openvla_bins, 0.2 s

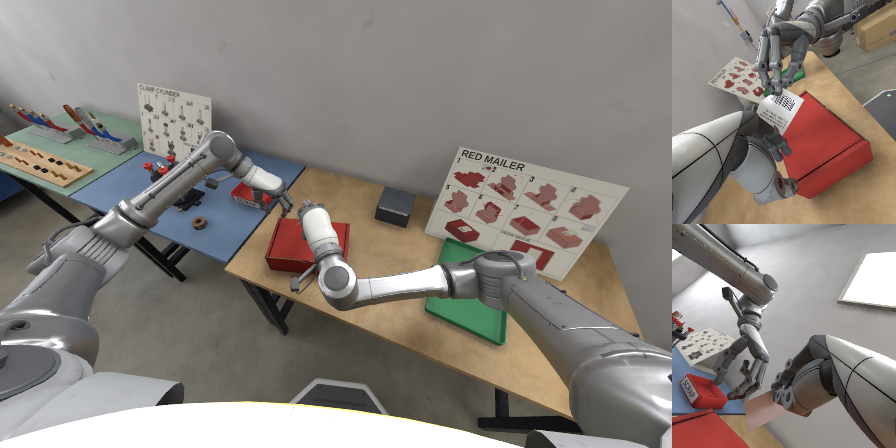R -83 -22 631, -27 -23 94, -18 -94 -28, 0, tips 17 43 134, 26 53 135, 7 55 134, -11 47 60. L -185 -39 722, 2 64 77, -99 -7 8, 33, tips 15 -26 134, 25 -75 135, 7 -76 135, -11 -43 71. Base. Head 6 50. Camera 670, 0 -64 -77

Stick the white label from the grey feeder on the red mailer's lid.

127 128 128 128 128 128 0 128 129 129 128 128 128 128 129 129 128 128 128 128 128 128 128 128 128 82 128 128 128 128 128 128 128 128 128 128 128 128 128 128 128 128 128
